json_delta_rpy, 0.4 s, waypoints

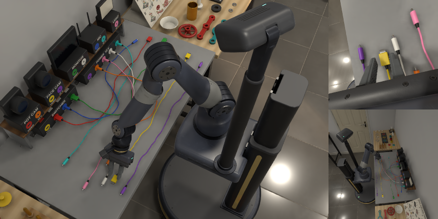R 311 381 39, -2 50 -87, 100 4 0, 28. Base. Camera -123 783 1320, 26 -50 -83, -88 -47 0

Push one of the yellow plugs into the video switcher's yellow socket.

{"arm": {"position": {"x": -0.3, "y": -0.4, "z": -23.6}, "rotation": {"roll": 0.0, "pitch": 0.0, "yaw": 0.1}}}
